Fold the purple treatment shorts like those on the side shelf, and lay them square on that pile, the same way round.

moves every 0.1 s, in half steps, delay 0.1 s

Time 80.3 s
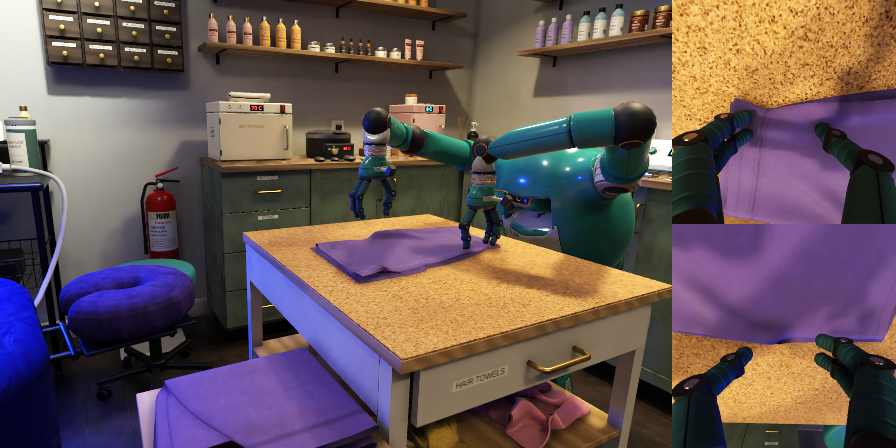C512 R526558547500600500415500447069t500456645i512542646m488542646e559512613 L593574533500600500416500446069t500543646i512458646m488457646e652498489

R505502497 L491468494
R505504497500504500500 L486456490499502502500i500500501
R505504497500504500500 L481458485
R507506496500506500500 L467470475499504502500
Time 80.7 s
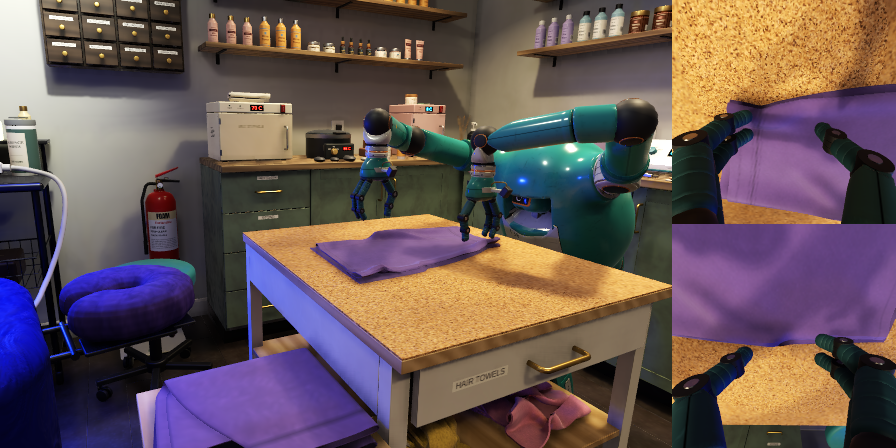C512 R527559546500600500414500449069t500456645i512542646m488542646e559513613 L591565530500600500415499447069t500543646i512457647m488458646e653496490

R509506496500506500500 L454486463500508500500
R510508494500506500500 L443494456500508500500
R508508494500508500500 L440494453500508500500
R510508494500508500500 L442494454500508500500e471508517
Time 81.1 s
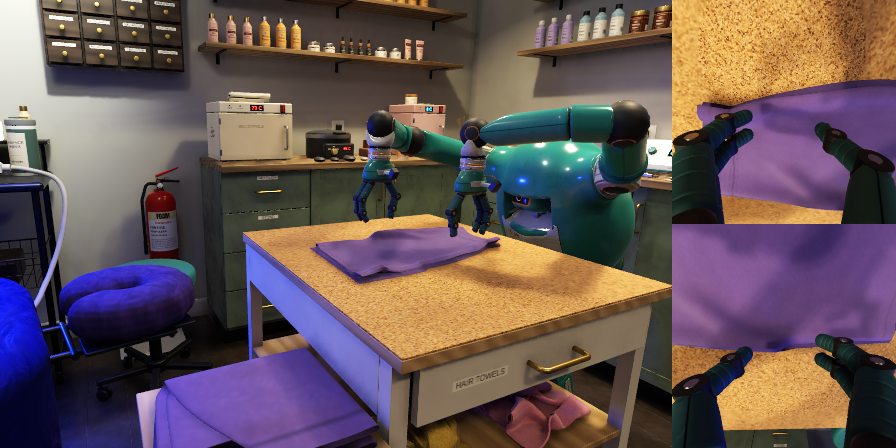C512 R529560545500600500412500453069t500456645i512542646m488542646e559513613 L579563521500600500412500452069t500543646i512458647m488458646e648499492

R512508495500506500500 L441492451500508500500
R509506496500506500500 L440492453498508501500
R507506496500508500500 L440496453498508501500
R508508494500506500500 L441500456499508502500
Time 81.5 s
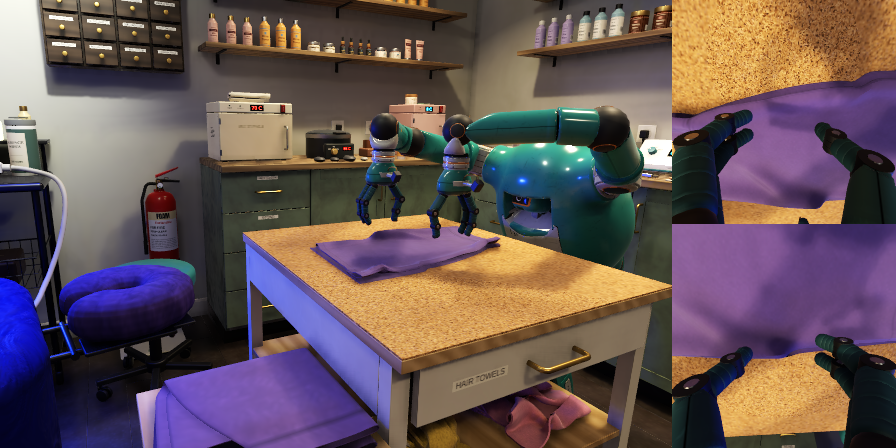C512 R531562544500600500410500457069t500456645i512542646m488542646e559514613 L568562512500600500410500457069t500543646i512458647m488458646e642500495

R510512494500506500500 L447504459500506500500
R507512496500506500500 L452512462498506499500
R504512499500504500500 L455516467498504501500
R506510500500504500500 L460516471499504502500
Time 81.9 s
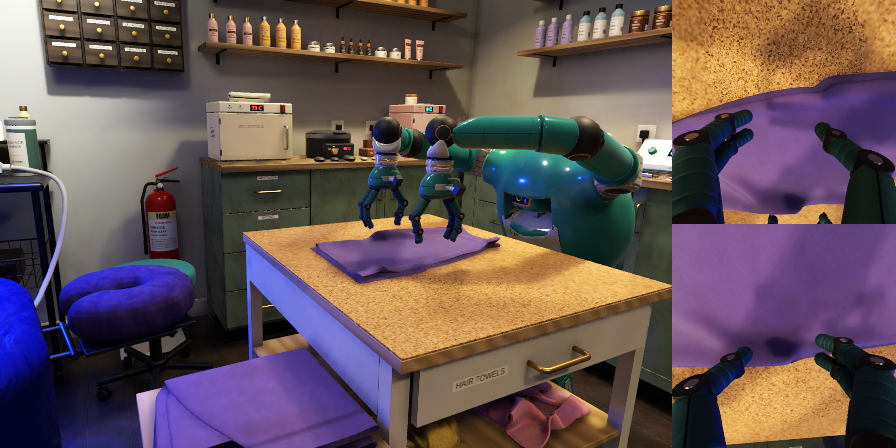C512 R533564543500600500408500462069t500456645i512542646m488542646e559515613 L556564502500600500408500462069t500543646i512458647m488458646e630507504

R504510499 L469514477
R502506499 L483508487
L493502496
hold
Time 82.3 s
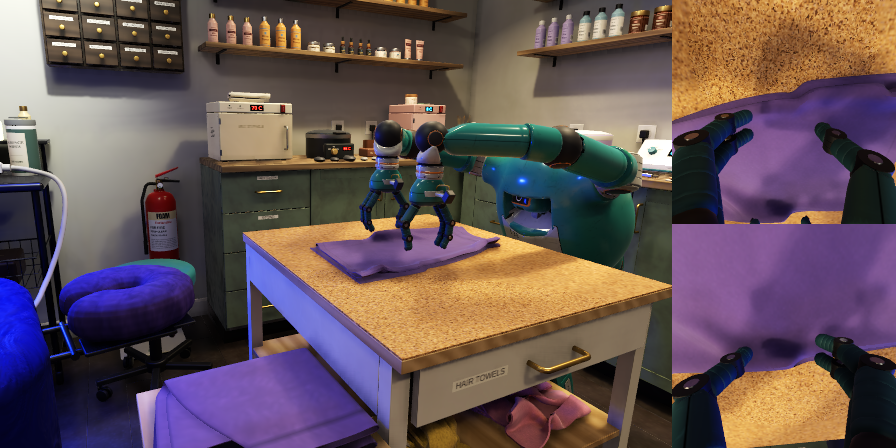C512 R534566543500600500407500463069t500456645i512542646m488542646e558516613 L552566499500600500407500463069t500543646i512458647m488458646e626511508

hold
R500506500 L499506502
R500512500 L499512504
R500516500 L498516506
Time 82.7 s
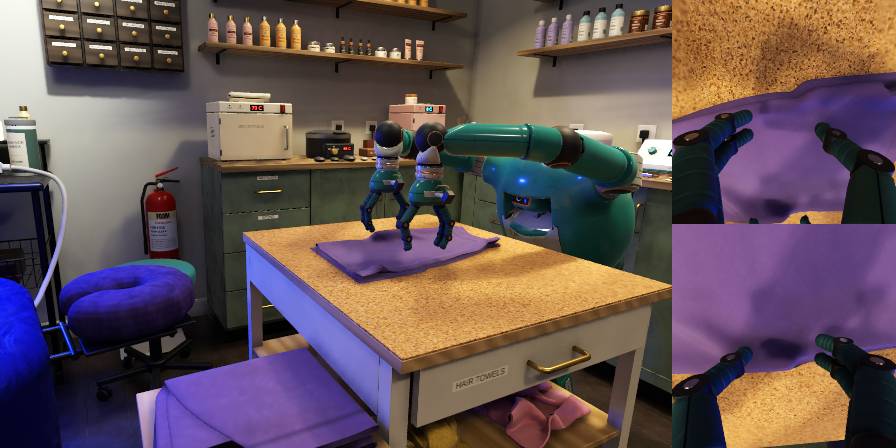C512 R534567543500600500407500463069t500456645i512542646m488542646e558516614 L551567500499600500407500463069t500543646i512458647m488458646e626511508

R500516500 L496516507
R500518500 L496518507
R500518500499502498500 L498518508498502499500
R500516500 L498516506
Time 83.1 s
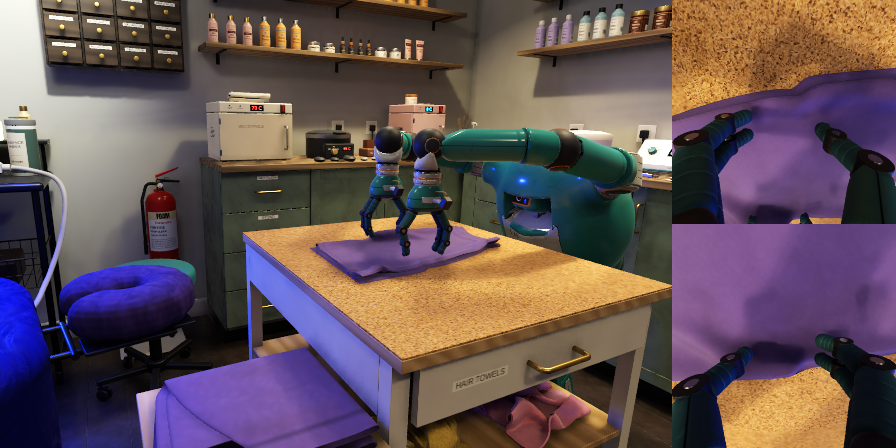C512 R534571543500600500407500463069t500456645i512542646m488542646e557518614 L551571501500600499407500463069t500543646i512458647m488458646e625513508

R500512500500500500500 L497512505500500500500
hold
R500502500 L499502502
hold
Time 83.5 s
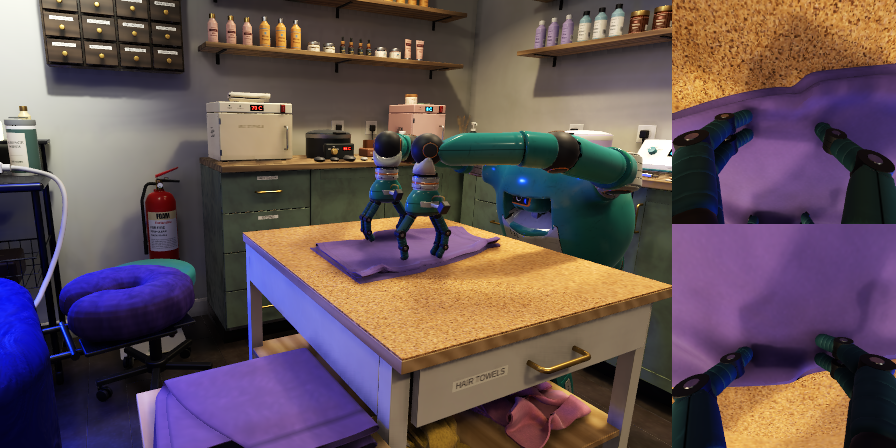C512 R534572543500600500407500463069t500456645i512542646m488542646e557519614 L550572502500600499407499463069t500543646i512458647m488458646e625514509

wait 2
R500504500 L500504500
R500506500 L500506500
R500508500 L501508498
R500506500 L501506498
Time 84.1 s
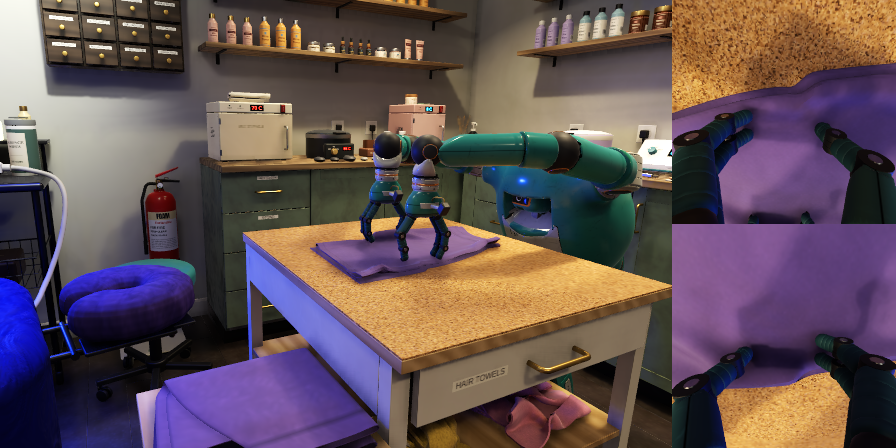C512 R534573543500600500407500463069t500456645i512542646m488542646e557519614 L550573502500600499407500463069t500543646i512458647m488458646e625514508

R500506500 L500506500
R500508500 L500506500
R500508500 L500508500
R500508500 L500510500
